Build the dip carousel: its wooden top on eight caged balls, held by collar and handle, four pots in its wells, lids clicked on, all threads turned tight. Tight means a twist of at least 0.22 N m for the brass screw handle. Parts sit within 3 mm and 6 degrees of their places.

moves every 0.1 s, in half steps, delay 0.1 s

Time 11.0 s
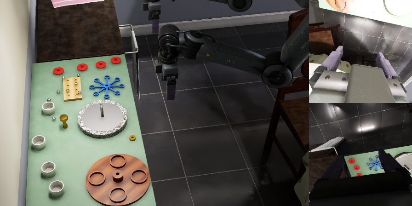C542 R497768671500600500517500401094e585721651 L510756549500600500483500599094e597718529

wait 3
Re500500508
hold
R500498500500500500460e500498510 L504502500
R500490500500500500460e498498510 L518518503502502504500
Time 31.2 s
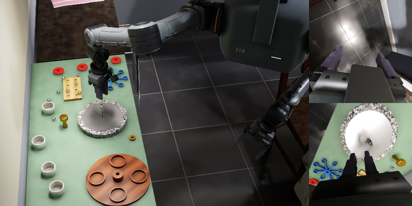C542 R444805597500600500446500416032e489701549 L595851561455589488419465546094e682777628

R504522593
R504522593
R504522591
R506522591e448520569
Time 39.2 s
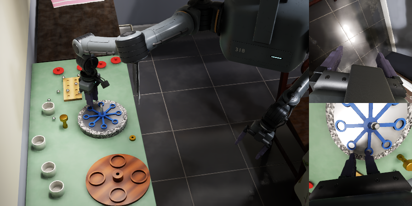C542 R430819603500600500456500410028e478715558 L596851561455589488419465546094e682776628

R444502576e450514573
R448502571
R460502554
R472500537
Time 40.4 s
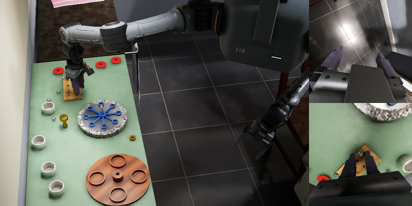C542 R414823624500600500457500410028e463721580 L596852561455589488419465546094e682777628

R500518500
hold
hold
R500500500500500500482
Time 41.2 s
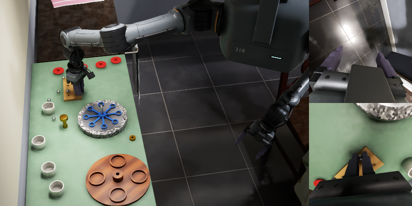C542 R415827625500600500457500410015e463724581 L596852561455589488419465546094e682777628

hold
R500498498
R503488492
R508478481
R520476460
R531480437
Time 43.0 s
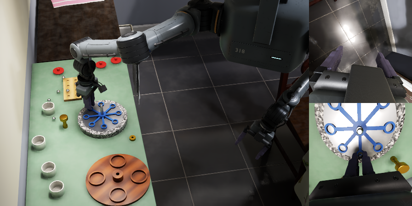C542 R430820595500600500456500410015e480715555 L596852561455589488419465546094e682777628

R500512500500500500508
hold
R500500500
hold
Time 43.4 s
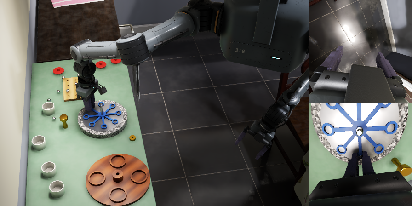C542 R430822595500600500456500410022e480716555 L596852561455589488419465546094e682777628

hold
R500498502500500500505
R495490508
R486482517
R468484533
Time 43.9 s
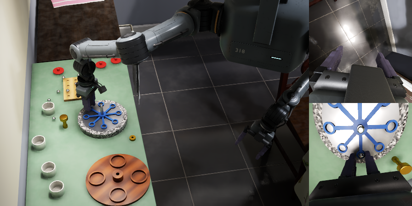C542 R429820596500600500456500410028e480716555 L596852561455589488419465546094e682777628

R452490551
R445496565
R442500568e450504571
R441502568
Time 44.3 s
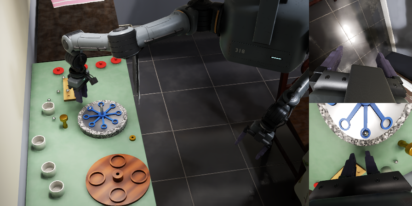C542 R418819608500600500456500410028e472717565 L596852561455589488419465546094e682777628

R439502566
R443502564
R450502557
R461502544
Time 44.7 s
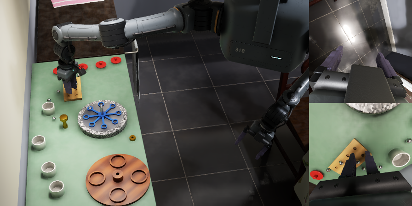C542 R405819622501600500456500410028e462719583 L595852561455588488419465546094e682777628

R473502531
R486502515
R496500504
hold
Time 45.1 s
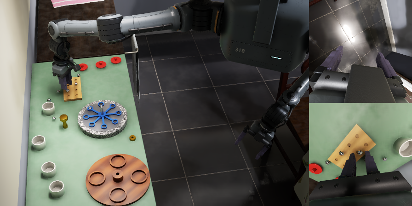C542 R400819628500600500456500410028e459721594 L596852561455589488419465546094e682777628

hold
R502516500
R502530502
R502534502
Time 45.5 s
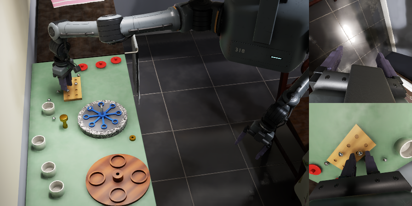C542 R400822628500600500456500410028e459722594 L595852561455589488419465546094e682777628

R502530500
R500518500
hold
hold
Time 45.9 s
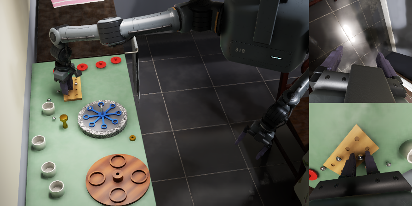C542 R401827628500600500457500410028e459725595 L596852561455589488419465546094e682777628

R500498500500500500482
hold
hold
hold
hold
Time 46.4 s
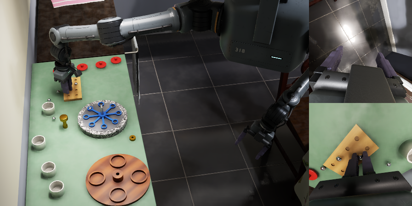C542 R401827628500600500456500410015e459725595 L596852561455589488419465546094e682777628

hold
R502498498
R509490495
R520480486
R541478470
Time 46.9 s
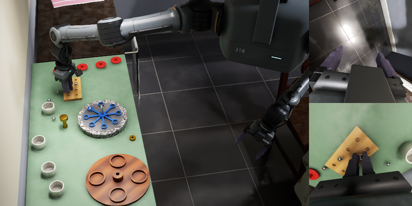C542 R403824627500600500457500410015e460723591 L596852561455589488419465546094e682777628

R563482456e527474416
R578486450
R582490448
R580490448
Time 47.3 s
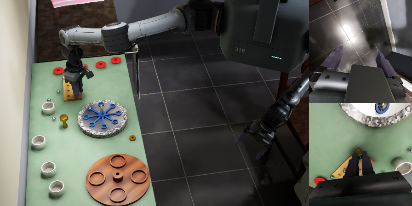C542 R417821618499600500457499410015e465719577 L596852561455589488418465546094e682776628

R580490448
R578492448e552482431 Le500502500
R572494451e548480441
R554500463
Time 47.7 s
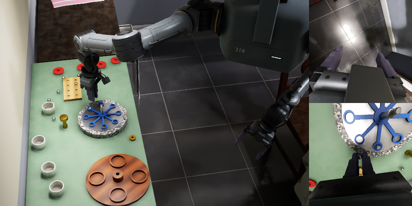C542 R436819605500600500456500410015e479715556 L596852561455589488419465546094e682776628

R535504478
R517504492
hold
R500500500
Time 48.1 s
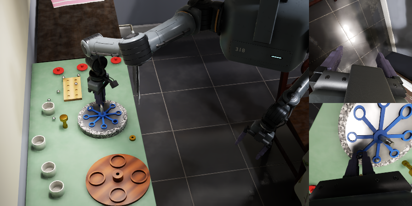C542 R441820602500600500456500410015e482715553 L596852561455589488419465546094e682776628

hold
hold
R500508500
R500516500500500500510
R500512500500500500508
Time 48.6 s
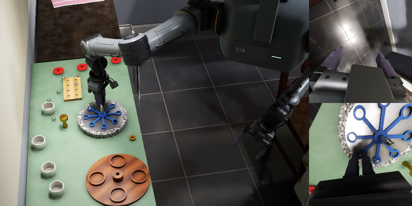C542 R441821602500600500456500410015e482716553 L596852561455589488419465546094e682776628

hold
R500500498
hold
hold
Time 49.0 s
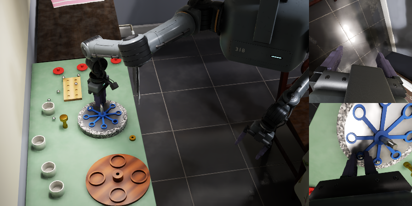C542 R441822602500600500456500410023e482716553 L596852561455589488419465546094e682776628

R500498502500500500505
R493490509
R482482520
R463484542
R447492563
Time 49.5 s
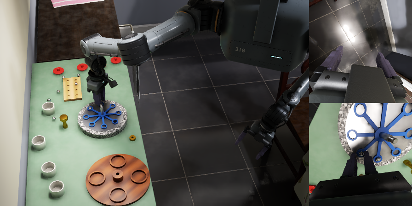C542 R439820604500600500457500410024e480716554 L596852561455589488419465546094e682776628

R440498574
R436500576
R436502576
R436504576e457508588
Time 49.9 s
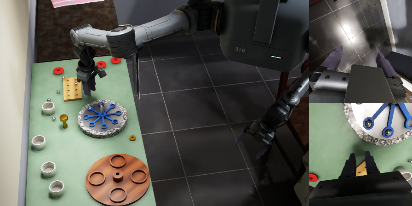C542 R426819619500600500457500410028e469718569 L596852561455589488419465546094e682776628

R438504574e462506591
R443502566e469508585
R454502551e479506570
R468502535
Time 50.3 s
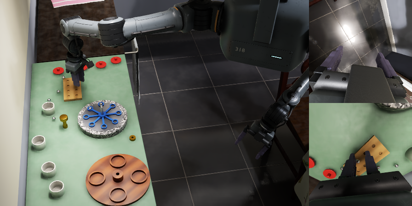C542 R412819635501600500457500410028e460720589 L595851561455588488419465546094e682776628

R484500518
hold
hold
hold
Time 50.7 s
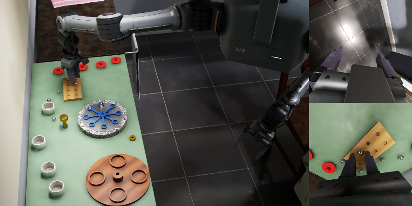C542 R408820640500600500457500410028e458721596 L596852561455589488419465546094e682776628

hold
R502516502
R504532502
R504534502
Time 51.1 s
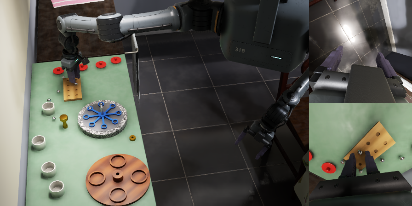C542 R408821640500600500457500410028e458722596 L595852561455589488419465546094e682776628

R500528500
R498516500
R500506500
hold
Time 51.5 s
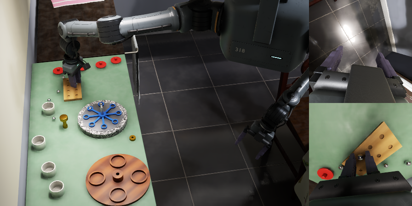C542 R408827640500600500456500410028e458725598 L596852561455589488419465546094e682777628

R500500500500500500482
hold
hold
hold
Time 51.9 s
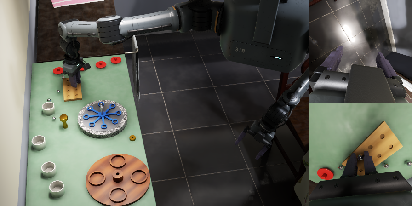C542 R408827640500600500456500410015e458725598 L596852561455589488419465546094e682777628

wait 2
R500498498
R503488488
R507478473
R516476445
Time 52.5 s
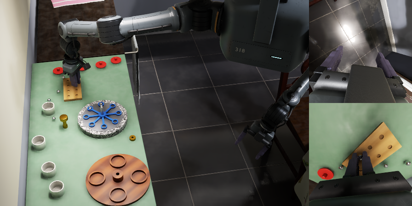C542 R409826640500600500456500410015e458724596 L596852561455589488419465546094e682777628

R524478422
R530484409
R532486405e535476415 Le500500502
R530486405e537472419
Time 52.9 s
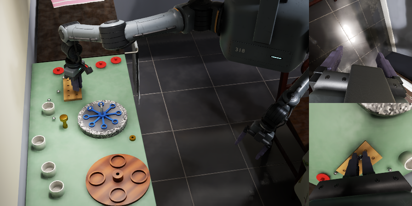C542 R415821621500600500457500410015e465719575 L596852561455589488419465546094e682777628

R530488403e542474426
R530488403
R530488403
R530490407
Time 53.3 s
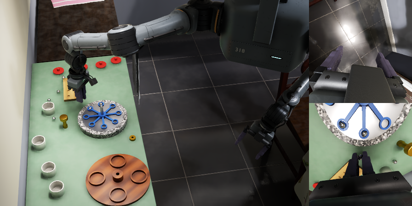C542 R421818599500600500456500410015e476714560 L596852561455589488419465546094e682777628

R527494414
R519506438
R512518463
R506514485
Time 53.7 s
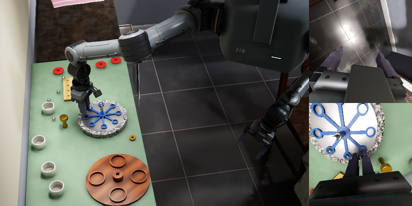C542 R426818584500600500456500410015e483712553 L596852560455589488419465546094e682777628

R500504496
hold
hold
R500510500
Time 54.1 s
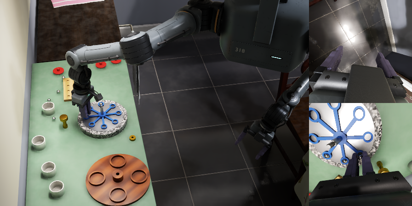C542 R427819582500600500456500410015e483713552 L596852561455589488419465546094e682777628

R500516500500500500510
R500512500502500500508
R500504502
hold
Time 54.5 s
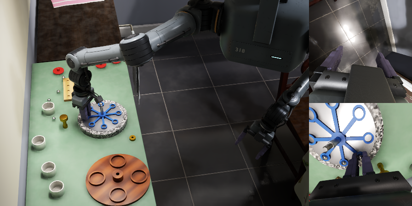C542 R427822582500600501457501410015e483715552 L596852561455589488419465546094e682777628

hold
hold
R500496500498500500505
R500482500
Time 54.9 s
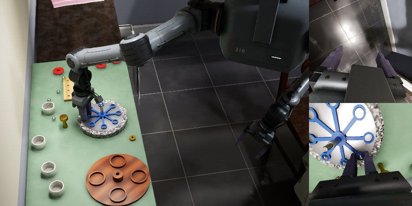C542 R427822582500600500457500410023e483715552 L596852561455589488419465546094e682777628

R494464501
R472452501502500502500e493468511
R445448504502500504500
R421462510504500504500
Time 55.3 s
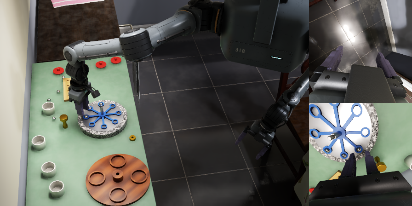C542 R423813582499600500456500410028e483710553 L596852561455589488419465546094e682777628

R404482512504500504500
R400498512501500506500
R402508510501500506500
R419532508503500506500
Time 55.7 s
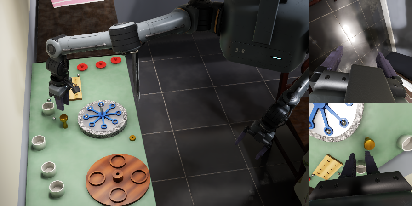C542 R402810585495600502456500410028e473711564 L595851561455588488419465546094e682777628

R441554506
R470558503500500504500
R490546503
R500526498
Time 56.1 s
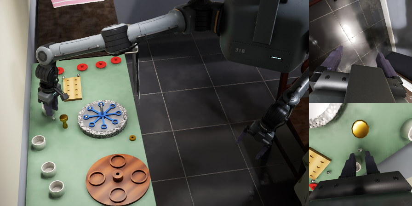C542 R391821586493600504456500410028e465722577 L596852561455589488419465546094e682777628

hold
R500502500
hold
R500502500
R502516500
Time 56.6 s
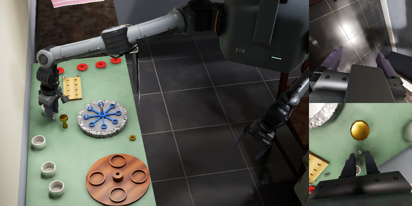C542 R391822586492600504456500410028e465723577 L596852561455589488419465546094e682777628

R502530502
R502534504
R500530502
R500516500e497504506
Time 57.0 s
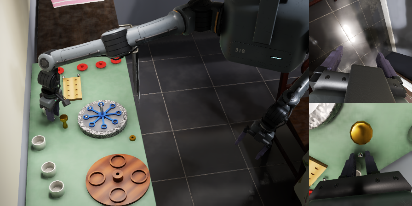C542 R391828586492600504456500410028e464727578 L596852561455589488419465546094e682777628

R500504498
hold
R500500500500500500482
hold
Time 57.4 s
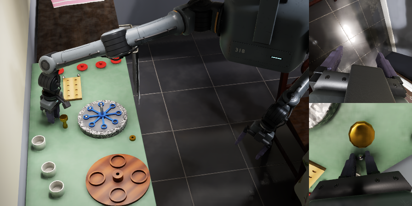C542 R391830586492600504456500410028e464727579 L596852561455589488419465546094e682777628

hold
hold
hold
hold
R500496500
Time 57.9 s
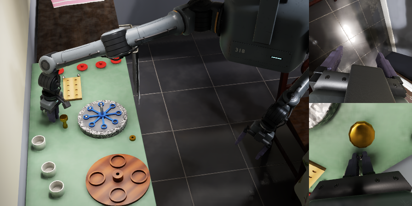C542 R391830586492600504456500410015e464727579 L596852561455589488419465546094e682777628

R500480500
R500458500
R500430498500500498500
R504412496
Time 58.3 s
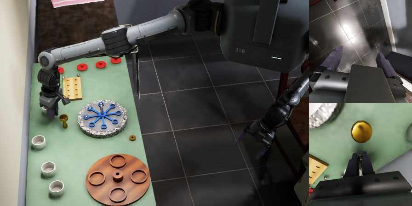C542 R392821586493600503456500410015e465721577 L596852561455589488419465546094e682777628

R529420489498500496500
R560442480
R584476471499500494500e550460427
R596506464499500494500e554478429
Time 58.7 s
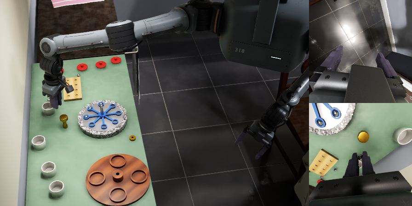C542 R400808583494600502457499410015e470712568 L595852561455589488419465546094e682777628

R600524464499500494500e560494428
R600528466499500494500e559500436
R596530468e558502444
R586532469498500496500
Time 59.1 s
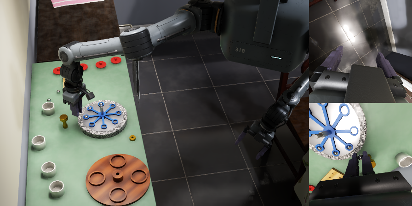C542 R422812575498600501456500410015e483709553 L596852561455589488418465546094e682777628

R561534478
R533532489500500498500
R515520496
hold
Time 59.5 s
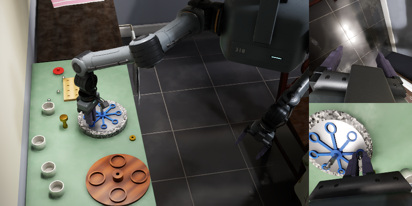C542 R434819571500600500456500410015e492711545 L596852561455589488419465546094e682777628

hold
hold
R498508498
R498516498500500500510
R500512500500500500508
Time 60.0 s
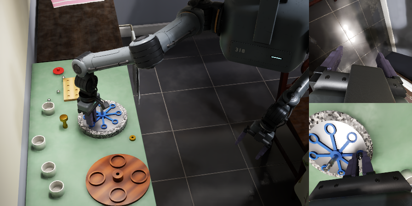C542 R434820571500600500456500410015e492712545 L596852561455589488419465546094e682777628

hold
hold
R500496500500500500503
R496484504
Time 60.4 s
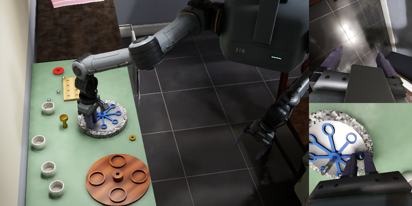C542 R434822571500600500456500410023e491713545 L596852561455589488419465546094e682777628

R485472512
R462474532502500502500
R440482550502500504500
R429492561501500506500e449504545
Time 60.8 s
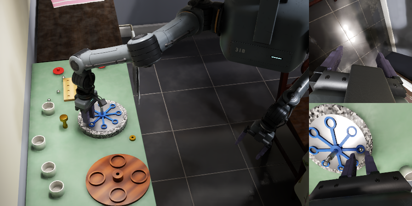C542 R428817576499600501456500410028e486712549 L596852561455589488419465546094e682777628

R423498564503500506500e444508554
R423500564503500506500
R423502564503500508500
R423504564503500508500
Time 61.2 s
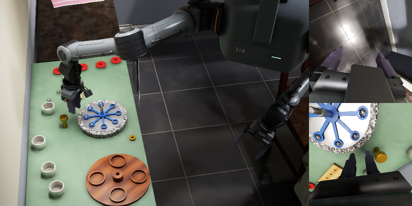C542 R413816588495600503456500410028e477714559 L596851561455589488419465546094e682776628

R423502564503500508500
R423500564503500508500
R425502564503500508500
R427506563503500508500
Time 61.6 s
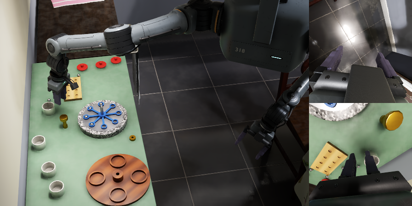C542 R396817602489599505456500410028e467719573 L596852561455589488419465546094e682776628

R434514555503500506500
R454522537502500504500
R478528518
R494520503500500502500
